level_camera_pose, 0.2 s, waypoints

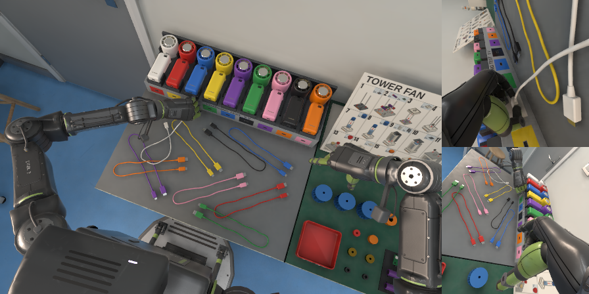R 292 730 171, 0 100 0, -80 -1 60, 72, tips 15 -12 123, 15 106 124, 6 44 75, -10 40 66, -21 39 60. L -100 922 465, 26 64 72, -94 0 35, 6, tips 17 -31 107, 18 -62 108, 7 -43 75, -10 -40 66, -21 -39 59. Base. Camera 951, 1 95 32, 100 -1 0
R573683293500600500420499560072t500500500i500500500m500500500r500500500l500500500 L475731366526564572406500535006t500500500i500500500m500500500r500500500l500500500 B500500500

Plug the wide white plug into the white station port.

Lt500501500i501505499
